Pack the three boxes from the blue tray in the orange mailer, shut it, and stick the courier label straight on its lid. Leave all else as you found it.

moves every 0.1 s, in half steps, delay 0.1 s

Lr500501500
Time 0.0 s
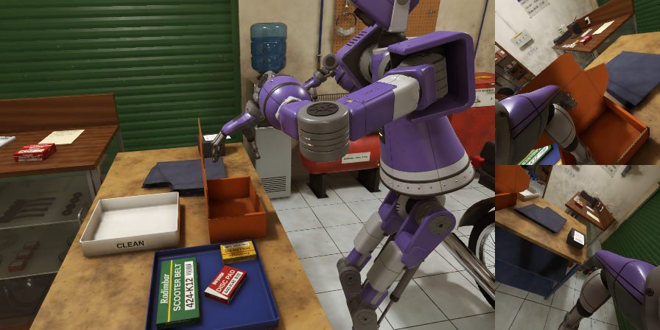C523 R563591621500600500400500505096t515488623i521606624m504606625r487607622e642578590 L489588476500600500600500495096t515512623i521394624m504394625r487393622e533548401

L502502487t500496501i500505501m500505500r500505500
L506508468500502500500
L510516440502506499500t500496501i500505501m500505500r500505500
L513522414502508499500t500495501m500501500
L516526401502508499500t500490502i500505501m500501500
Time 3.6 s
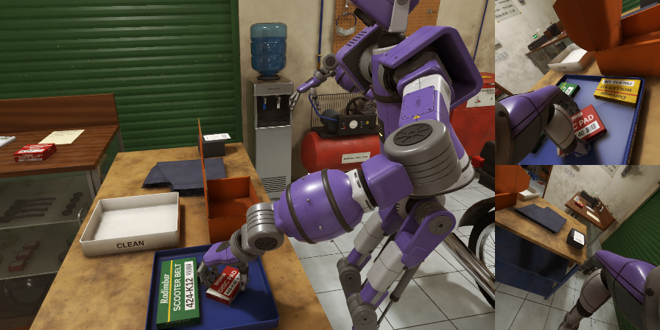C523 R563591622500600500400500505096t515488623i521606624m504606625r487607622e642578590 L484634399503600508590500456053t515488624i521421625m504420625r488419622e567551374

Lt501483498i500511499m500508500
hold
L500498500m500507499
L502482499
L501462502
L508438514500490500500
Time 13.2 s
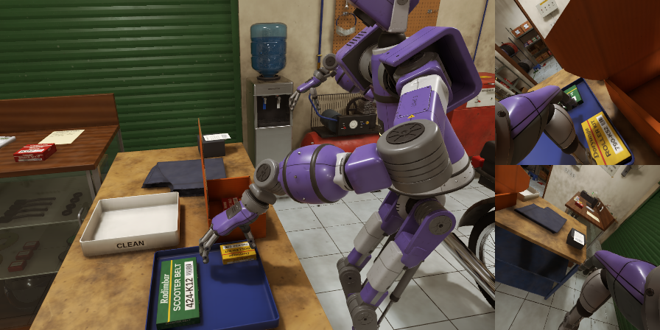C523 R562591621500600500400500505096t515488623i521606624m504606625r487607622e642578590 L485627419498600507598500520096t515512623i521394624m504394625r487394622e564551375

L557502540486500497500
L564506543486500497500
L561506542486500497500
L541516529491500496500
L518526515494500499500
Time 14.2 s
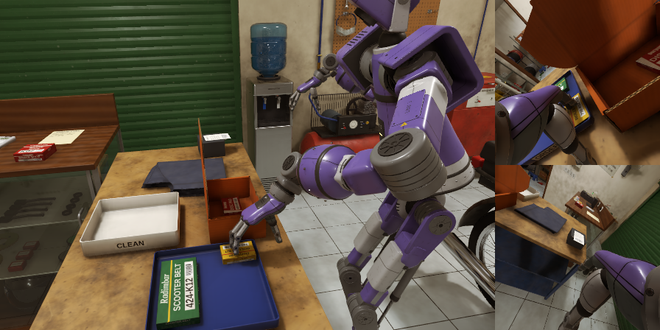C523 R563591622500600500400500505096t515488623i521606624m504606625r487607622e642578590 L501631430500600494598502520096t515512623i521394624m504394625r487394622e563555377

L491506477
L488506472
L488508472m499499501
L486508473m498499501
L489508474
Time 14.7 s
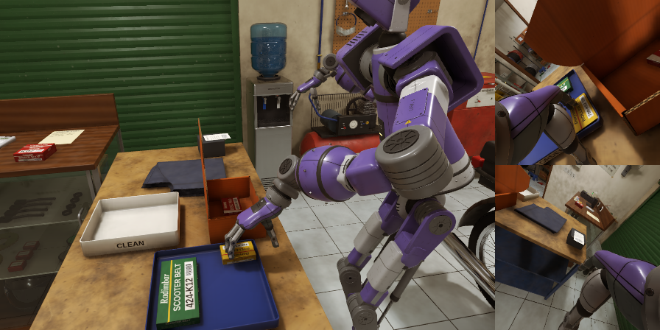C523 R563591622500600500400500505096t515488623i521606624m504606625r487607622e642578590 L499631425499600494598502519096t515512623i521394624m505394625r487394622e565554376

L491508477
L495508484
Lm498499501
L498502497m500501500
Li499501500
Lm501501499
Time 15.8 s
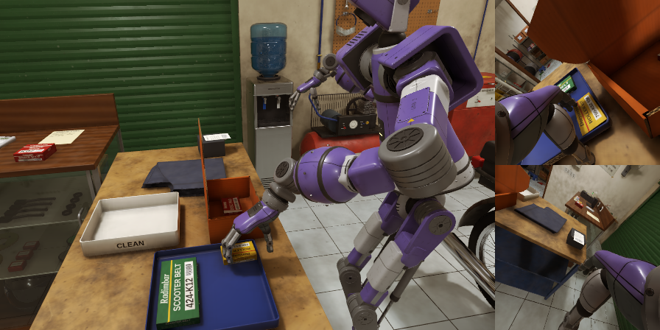C523 R563591622500600500400500505096t515488623i521606624m504606625r487607622e642578590 L497631421500600494598501520088t515503625i521399625m504402625r487401622e566553375

L492486503503500493500t500496500i500506500m500503500r500503500
L489486505503500493500t500494500m500502500e488488503
L485490507505500492500t500498500i500502500
L482494509505500492500
L480498510505500492500
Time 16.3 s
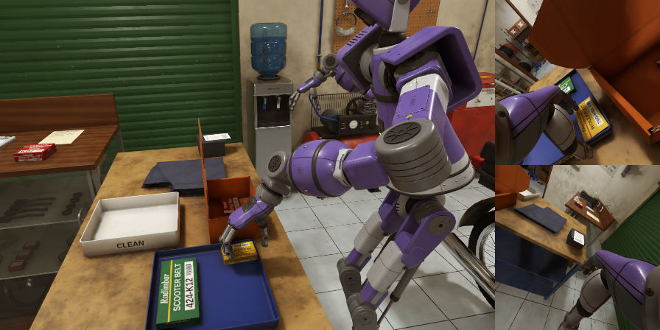C523 R562591621500600500400500505096t515488623i521606624m504606625r487607622e642578590 L495628422507600497598494519072t515496624i521409625m504409625r487408622e563551376

L481498512503500493500
L483500511504500495500
L485500509502500496500
L490502506501500497500
hold
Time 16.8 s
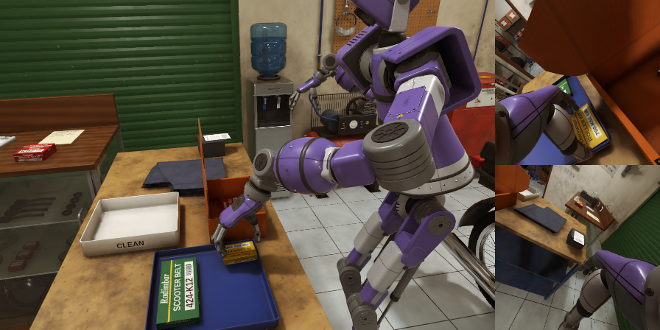C523 R562591621500600500400500505096t515488623i521606624m504606625r487607622e642578590 L490627425512599500597488519073t515497624i521408625m504409625r487408622e559552378

hold
L500500500
hold
L500500500502500499500
hold
hold
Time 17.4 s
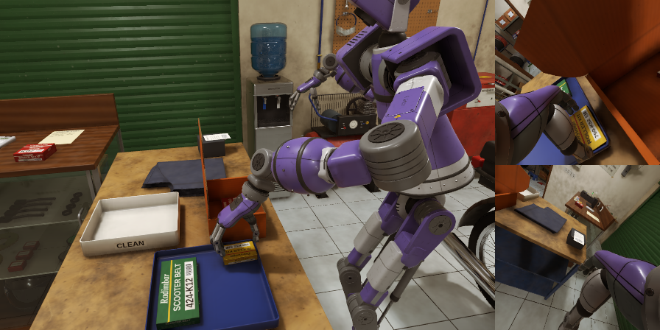C523 R563591622500600500400500505096t515488623i521606624m504606625r487607622e642578590 L490627426513599501597487519073t515497624i521408625m504409625r487408622e558552379

Lm500492500r500494500
Li500492499r500492499
Li501492499m500492500r499492499
Li502492499m501492499r499492499
Li502492498m501492499r499492498
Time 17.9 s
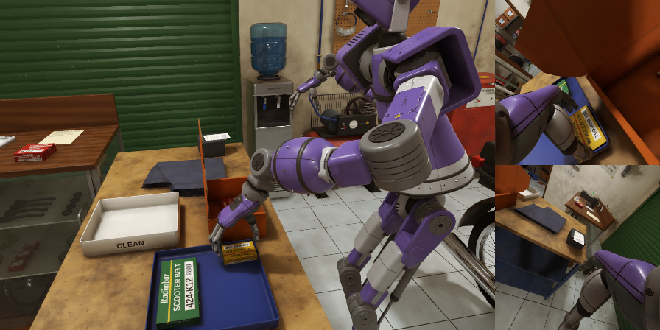C523 R563591621500600500400500505096t515488623i521606624m504606625r487607622e642578590 L490627426513599501597487519080t515497624i521402625m504401625r487401621e558552379

Li501492498m500492499r499492498
Li500492498m500492499r499492498
Li500493497m500492498r499493498
Li501493497m500492498r499493497
Li501493497m500492498r500493497
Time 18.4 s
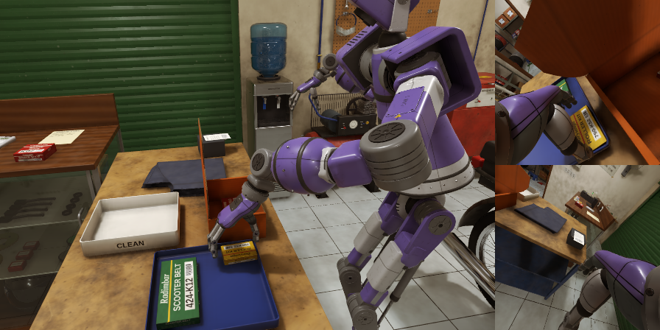C523 R563591621500600500400500505096t515488623i521606624m504606625r487607622e642578590 L490627426513599501597487519093t515497624i523391622m505389624r486389618e558552379

Li501493497m500492498r500493497
Li500493496m500492497r500493497
L503500501i500493496m500492497r499493496
L518500506498498504500i500493496m500492497r499493496
L537502510494498506500i501493496m500493496r499493496
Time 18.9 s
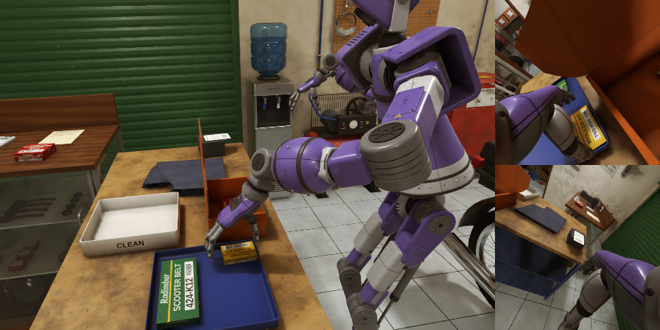C523 R562591621500600500400500505096t515488623i521606624m504606625r487607622e642578590 L490627426513599501597487519096t515498624i524380616m504376620r485378613e558552379

L551502513495498508500i501493496m500493496
L555504517495500508500i501493495m500494497r500496498
L555506517494500509500i501494495m500497499r500497498
L553508517494498509500i500495496m500498499r500497498
L546508514495498508500i501494495m500497499r500497499
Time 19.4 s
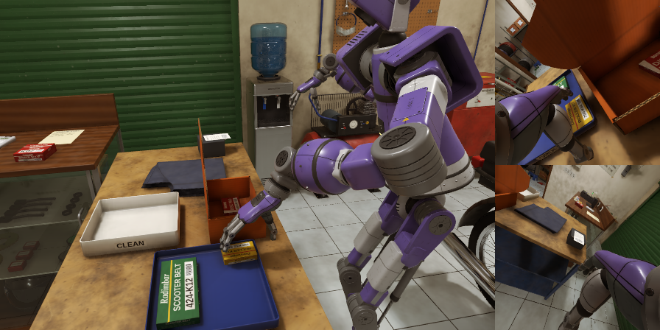C523 R563591621500600500400500505096t515488623i521606624m504606625r487607622e642578590 L502628429506600496598495521096t515498624i525369609m504366615r484370609e563553376

L535508511496500505500
L523506507r500498499
L512504504498500501500i500499499m500498499r500497498e497498499
L506502501m500497499r500497497
Lr500497498
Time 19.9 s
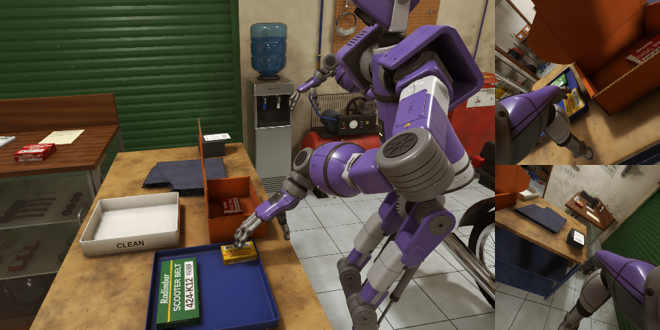C523 R563591621500600500400500505096t515488623i521606624m504606625r487607622e642578590 L511630432501600493598500522096t515498624i526363604m504362614r484365607e565555376

Lm500497499
Lm500497498
Lm500497498r500499499
L500504507499500494500m500497498
L500510512497500488500
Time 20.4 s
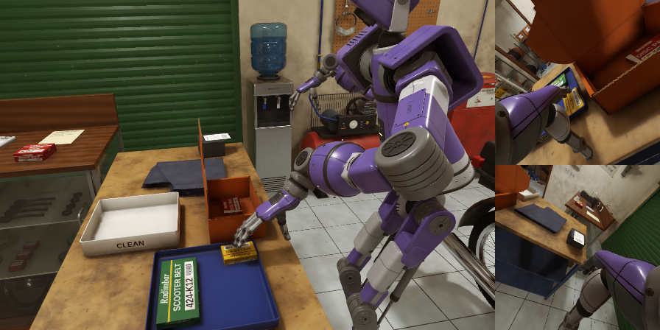C523 R563591621500600500400500505096t515488623i521606624m504606625r487607622e642578590 L511630432501600493598500522096t515498624i526363604m504357611r484362605e565555376

L499514510498500489500
L499516503499500494500
L501514502
L499508498
L497504495m500500499
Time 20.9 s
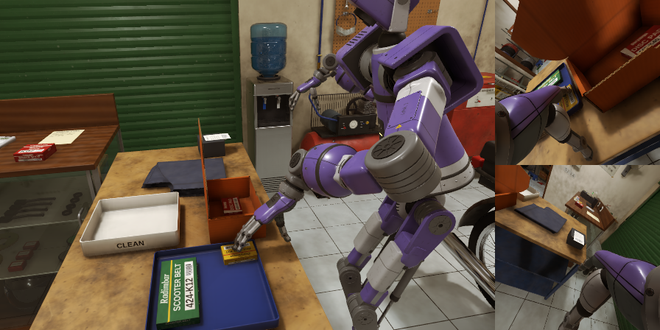C523 R562591621500600500400500505096t515488623i521606624m504606625r487607622e642578590 L511633433508599491597494522096t515498624i526363604m504355610r484361604e562557378

L495502489
L491502482
L488500477m499500501
L487500475m499502503
L486500473
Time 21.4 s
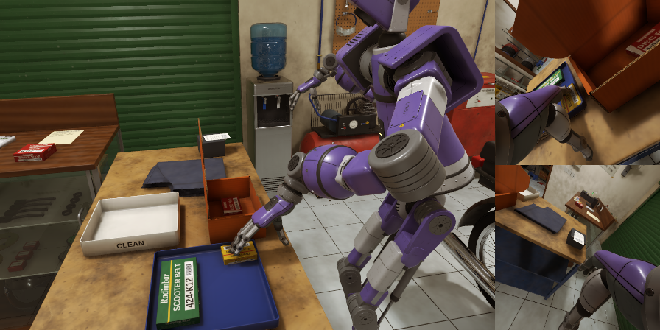C523 R563591621500600500400500505096t515488623i521606624m504606625r487607622e642578590 L509633430508599491597494522096t515498624i526363604m504354608r484361604e563556377

L487500480m499503503
L491500485m499503502
L494496490m499502501
L497490492m499500499
L498482497m499498498
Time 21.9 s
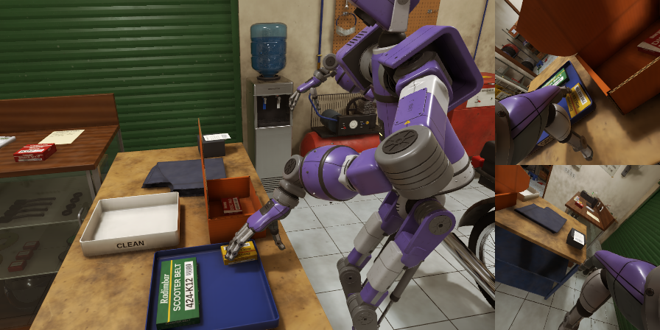C523 R563591622500600500400500505096t515488623i521606624m504606625r487607622e642578590 L506633425508599491597494521096t515498624i526363604m504356611r484361604e565554376

L500478500m500498498
L501484502m501499499
hold
hold
hold
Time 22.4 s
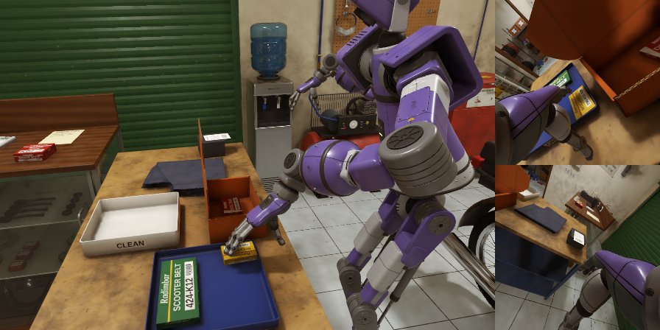C523 R563591622500600500400500505096t515488623i521606624m504606625r487607622e642578590 L506629425508599491597494522096t515498624i526363604m504355609r484361604e566552375

L510502513494500499500
L523504526491500496500
L526510531490500495500
L523516526490500495500
L516520518e479514515
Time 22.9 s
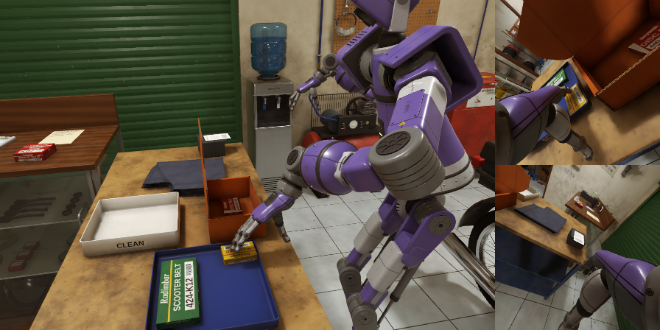C523 R563591622500600500400500505096t515488623i521606624m504606625r487607622e642578590 L511631429511598485597492522096t515498624i526363604m504355609r484361604e563555377

L508518509497502499500
L502516503
L497512499500500500500m500500501
L497508495m501502503
L495506491i500500499m502502503
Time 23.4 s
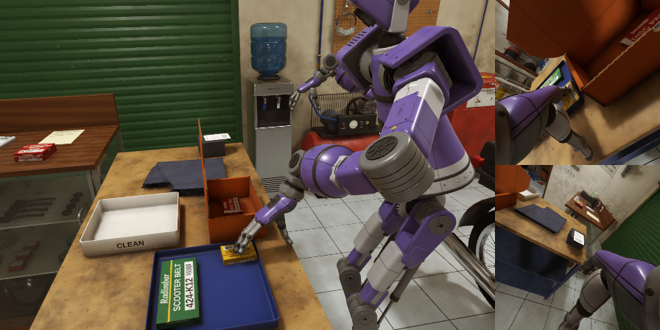C523 R563591622500600500400500505096t515488623i521606624m504606625r487607622e642578590 L512634431510598483597494522096t515498624i525362604m503353608r484361604e560558380

L491506485i500499499m502504504
L487504480
L486504478i500500501m501503503
L486506478
L487506480
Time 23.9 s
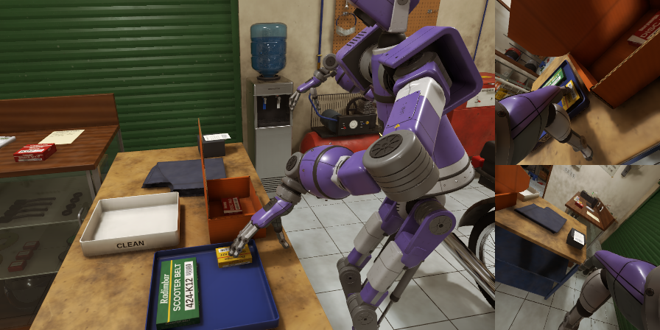C523 R563591622500600500400500505096t515488623i521606624m504606625r487607622e642578590 L509634427510598482598494521096t515498624i526361603m506353609r484361604e561557379

L489504483i500499499
L492504486
L495506491
Li500499499
Lm500503502
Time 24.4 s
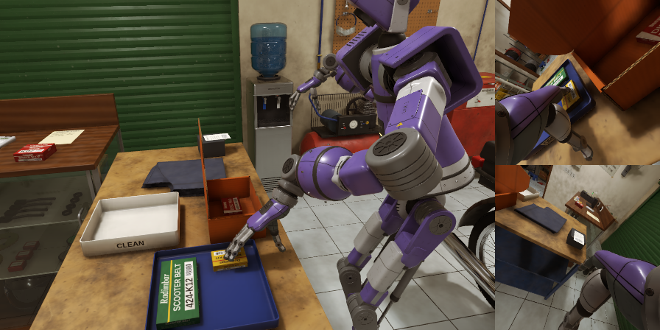C523 R563591622500600500400500505096t515488623i521606624m504606625r487607622e642578590 L507634425510598482598494521096t515498624i526361602m506353609r484361604e562556378

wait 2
L501494497t495514499i496527520m498541517r504529517
L498482497502500496500t499514498i495534522m497547516
L497476492508500497500t498512498m498554513
L502482487514500500500t503506499i498518508m500539505r501510504
L495480484517502504500t503502500i500508503m501523501
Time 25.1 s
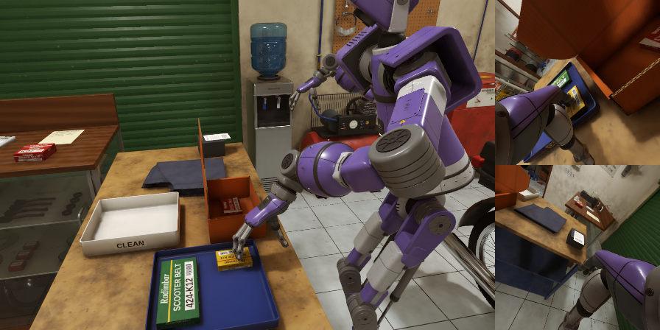C523 R562591622500600500400500505096t515488623i521606624m504606625r487607622e642578590 L506630424509598484598495521096t513510623i521392623m503394623r488389620e563553376

L484476486518502506500t502501500i500502500m500493501
L468482489516502507500i501497499m500483501
L453492492516502507500i500495498m500482500
L446496493514502508500m500490499
L445498494514502508500
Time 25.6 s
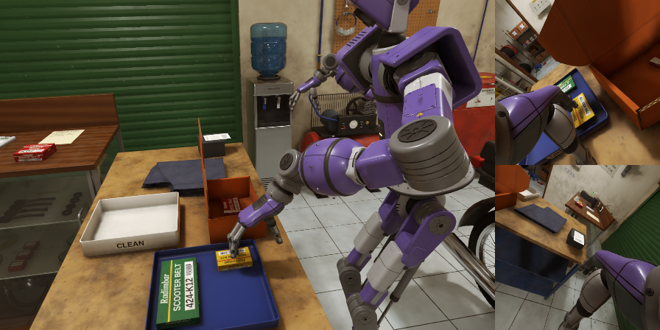C523 R563591622500600500400500505096t515488623i521606624m504606625r487607622e642578590 L499626421504600499598497519096t515512623i521399626m504398626r488393622e568549373

L447500498511502507500
L450502498508502505500
L458504497504500502500e479502511
L468506498503500501500
L480506498
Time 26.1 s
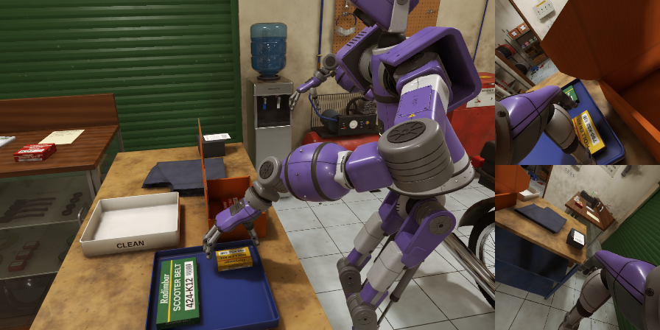C523 R562591621500600500400500505096t515488623i521606624m504606625r487607622e642578590 L486626421499600508599500517096t515512623i520399626m504394625r488393622e564550375

L491506501
L497502499
hold
hold
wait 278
L506508499500498500500
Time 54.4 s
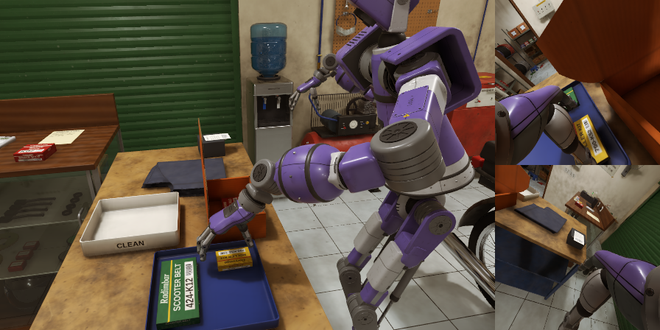C523 R563591621500600500400500505096t515488623i521606624m504606625r487607622e642578590 L483627421499600509599500517096t515512623i520399626m504394625r488393622e562551376

L512518500500496500500
L512524500
L504524500
L499520498
L496514500
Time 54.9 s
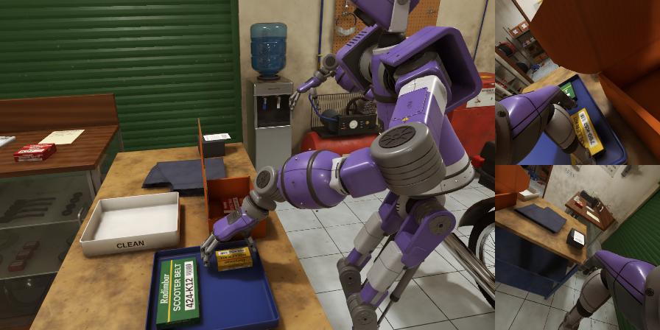C523 R563591621500600500400500505096t515488623i521606624m504606625r487607622e642578590 L485632420499600508598500519096t515512623i520399626m504394625r488393622e563553376

L494512501
L494510499
hold
hold
L500502500
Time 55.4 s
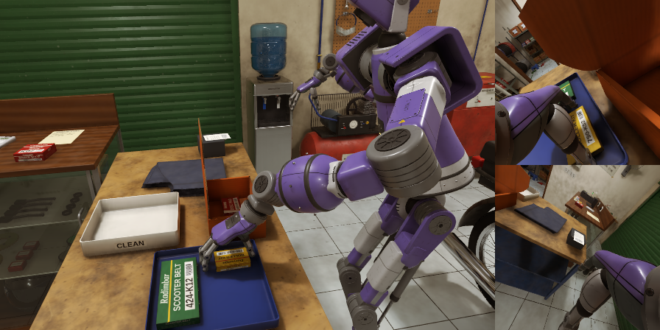C523 R563591621500600500400500505096t515488623i521606624m504606625r487607622e642578590 L483634420499600509598500518096t515512623i520399626m504394625r488393622e562554377

hold
Lm501500501
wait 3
Lm500499500
hold
hold
Lt500490502i501502500m500505500r500505500
Lt500485502i501508500m500510500r500511500
Lt500491501i500508499m500512500r500512500
Lt500502500i500503499m500512500r500510500
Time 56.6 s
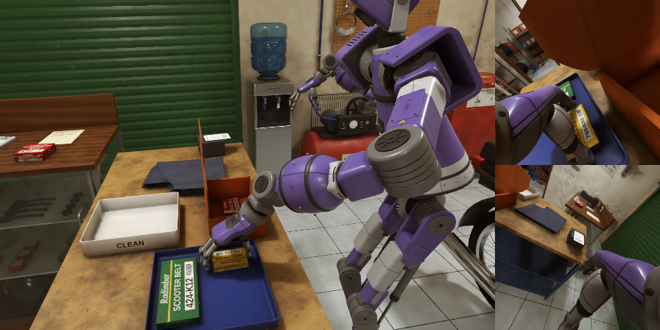C523 R563591622500600500400500505096t515488623i521606624m504606625r487607622e642578590 L483634420498600508598500519086t515503625i521404627m504399625r488401622e562554377

Lt500496501i500497500m500499500r500501500
Lt500486502i500500502
Lt500480502i500504502m500499501
Lm500502501r500502500
Lt500486500i500510501m500505500r500504500
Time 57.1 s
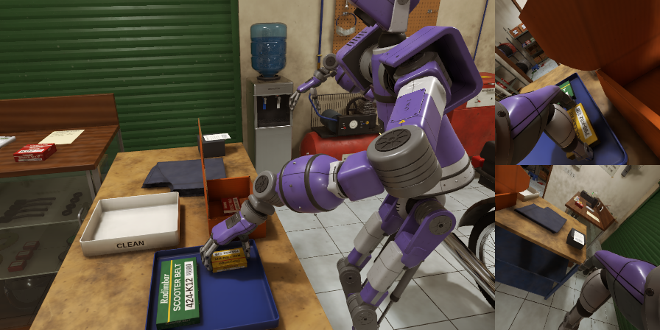C523 R563591622500600500400500505096t515488623i521606624m504606625r487607622e642578590 L484634421498600508598500519082t515498626i521401626m504401625r488403622e562554377

Lm500505500
Lr500505501
hold
hold
L504482500
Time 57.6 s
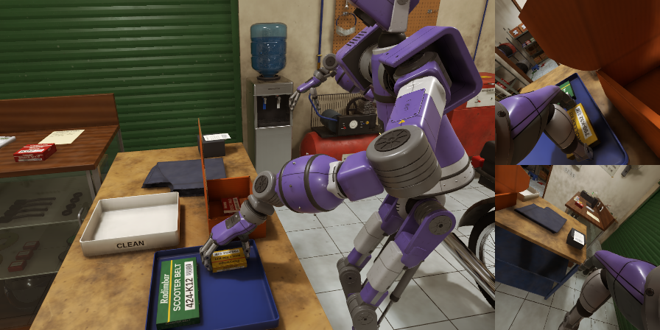C523 R563591622500600500400500505096t515488623i521606624m504606625r487607622e642578590 L483634420498600508598500518080t515499625i521404626m504403625r488404622e562554378

L511460498
L519436505
L534422517
L543416532500502500500
L546424547500504500500
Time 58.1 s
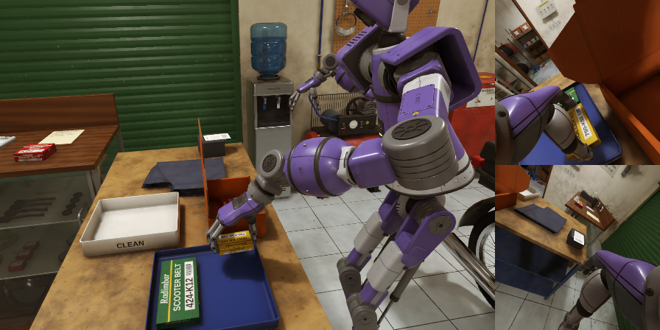C523 R562591621500600500400500505096t515488623i521606624m504606625r487607622e642578590 L489620423498600508598500519080t515499625i521404626m504404625r488404622e566549374

L524448570e477492509
L503470592
L485488606500502500500
L478498605
L476500602500502500500e421530566
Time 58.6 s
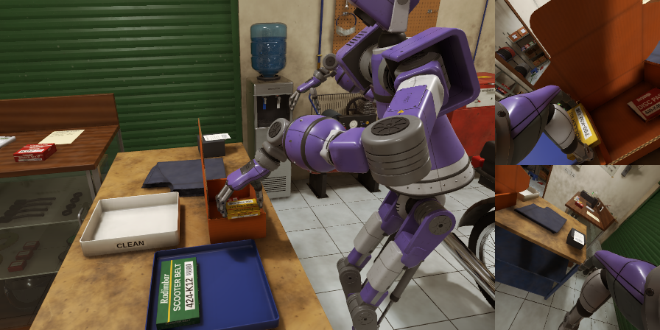C523 R562591621500600500400500505096t515488623i521606624m504606625r487607622e642578590 L492610445498600508599500516080t515499625i521404626m504404625r488404622e558549378

L479506591e431524564
L483518564
L488528533
L494522509
hold
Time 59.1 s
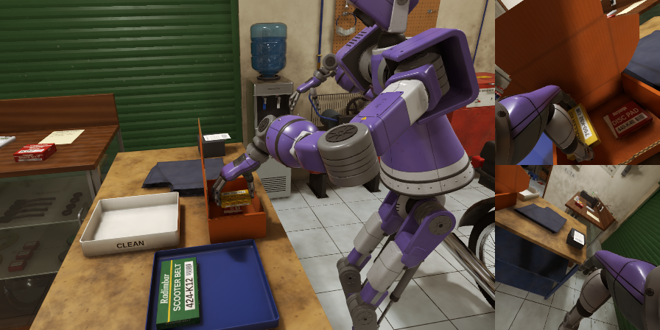C523 R562591622500600500400500505096t515488623i521606624m504606625r487607622e642578590 L487614462498600508599500516080t515499625i521404626m504404625r488404622e543556392

L500500500
hold
L500504500
L500520500
L499542498m500502501r500502500
L497564499
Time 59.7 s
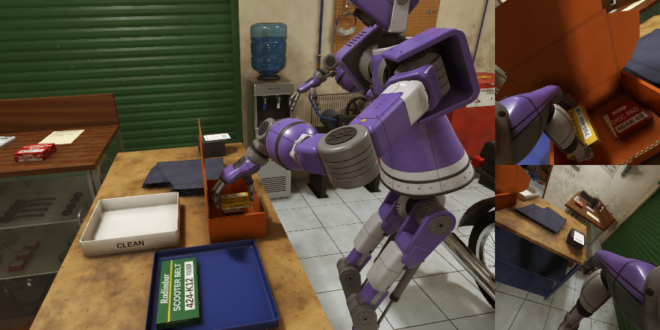C523 R562591622500600500400500505096t515488623i521606624m504606625r487607622e642578590 L487617462498600508599500516080t515499625i521404626m504404625r488404622e544558393

L497578499
L497566499t500484500i499509501m500504500e503524512
L499548498
L499524498
hold
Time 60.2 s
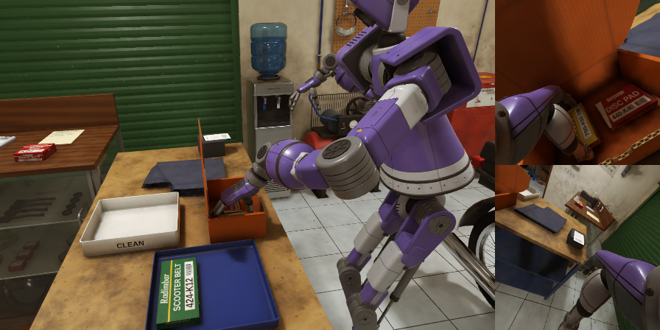C523 R562591621500600500400500505096t515488623i521606624m504606625r487607622e642578590 L486633461498600508599500516080t515499625i521404626m504404626r488404622e545565396

L500500500
hold
R497500499 Lt500488501i500507501m500503500
R484496489500498500500 L500498500t500496500i500502500m500501500r500501500
R466492479500496500500 L500492500t500501500i500499500m500499500r500499500
R451490469501494502500 L500478500t500501500m500498500r500498500
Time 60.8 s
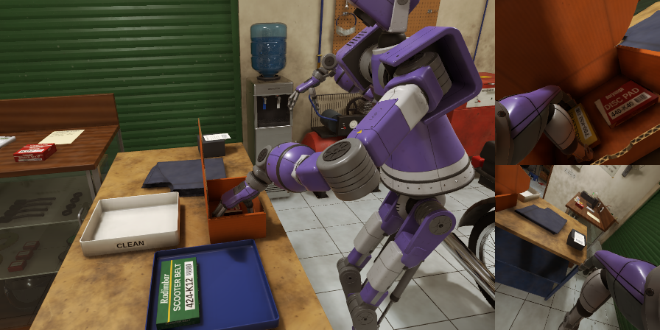C523 R560591620500600500400500504096t515488623i521606624m504606625r487607622e641578590 L487634461498600508599500516081t515500625i521403626m504404626r487404622e545565396

R438488461499494503500 L500462500t500501500i500498500m500498500r500497500
R432486458499494503500 L500442500t500502500i500498500m500497500r500497500
R429484457499492503500 L501426497t500506500i500495499m500495500r500495500e495464484
R429484457499492503500 L504416488t500507500i500497500m500496500e500454477
R430484456500492504500 L511418472r500497500
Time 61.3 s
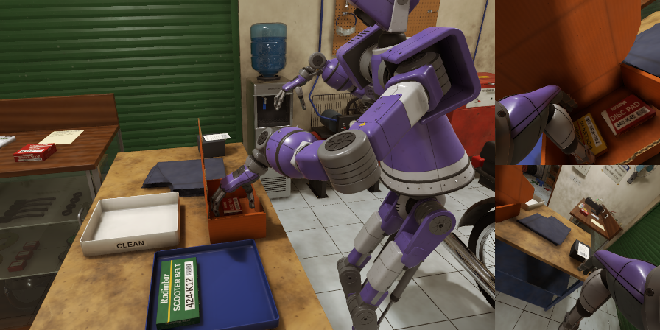C523 R543587609498600500400498498096t515488623i521606624m504606625r487607622e632575598 L487620461498600508599501516092t515505625i521399625m504399626r487399622e544560393

R432486455500494504500 L520450441
R431484453499494503500 L524480410t500501500
R435484451499492503500 L527500396i500499500
R436484450500492504500 L525500395
R439482446500492504500 L514502397
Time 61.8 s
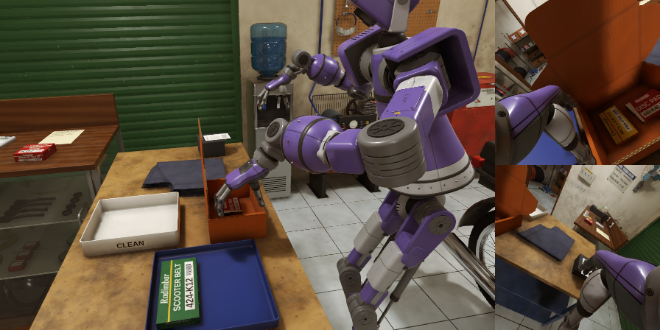C523 R524583597496600500400496491096t515488623i521606624m504606625r487607622e618567608 L492611440498600508599501516096t515509624i521398625m504398626r487397622e557550379

R441480442499492503500 L496506399
R445480438499494503500 L467510405
R450480434499494503500 L441512416500498500500e502488496
R455480431498492504500e451368523 L424514430
R461480437498494504500e450328507 L421514441
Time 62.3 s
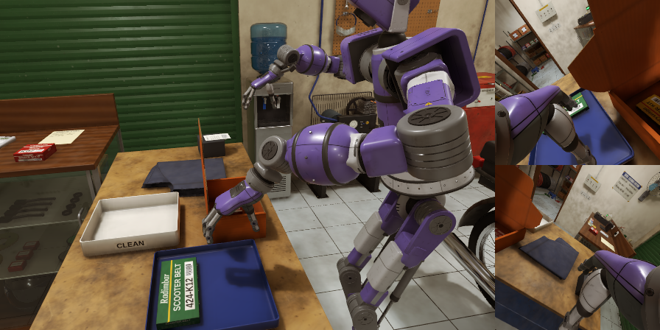C523 R509578580495600500401495485096t515488623i521606624m504606625r487607622e603548617 L485613416498600509599500516096t515509624i521398626m504398626r487397622e569544371

R464478435499494503500e440318487 L419514442
R465480428499494503500 L417516441500498500500
R463480422498492504500 L417522441
R464480423497492502500 L422524447
R471484438498494501500 L447528464
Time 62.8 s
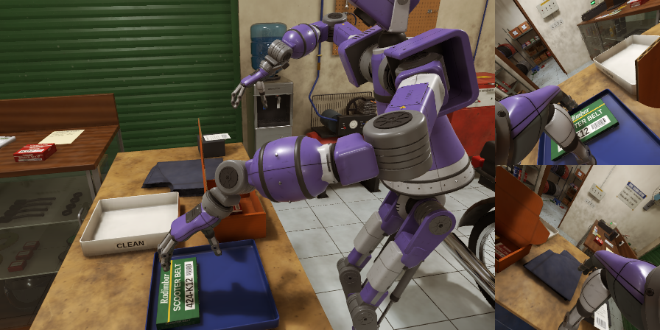C523 R500572562492600499403492479096t515488623i521606624m504606625r487607622e587508613 L463618400499600509599499517096t515509624i521398626m504398626r487397622e558547377

R478486453499496503500 L476532484
R487490471 L492528495
L497518499
R500500500
hold
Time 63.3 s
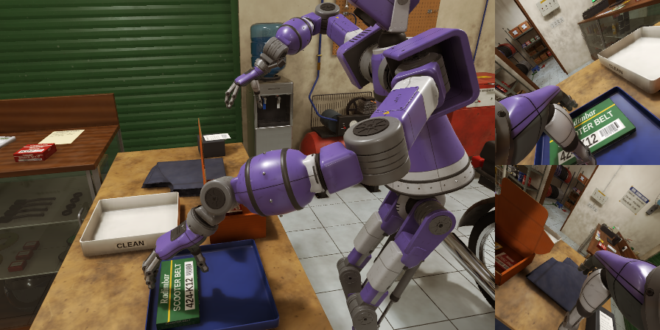C523 R495570553491600499403491477096t515488623i521606624m504606625r487607622e577499606 L458624396499600509599500517096t515509624i521398626m504398626r487397622e552551383

hold
hold
L501516502
L501530502
L501536502
L503530501
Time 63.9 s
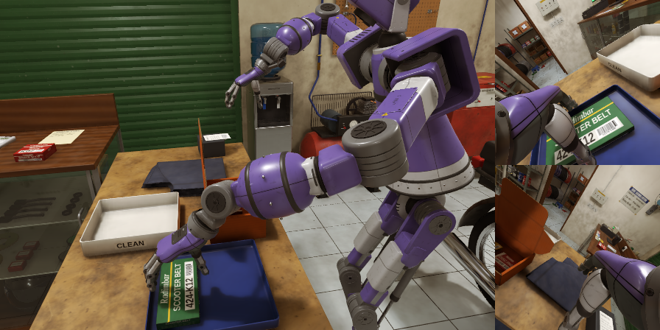C523 R496570553491600499403491477096t515488623i521606624m504606625r487607622e577500606 L458627396499600509599500517096t515509624i521398626m504398626r487397622e551552383

L510520501
L515508502
L510506501
L500510500
L497516499
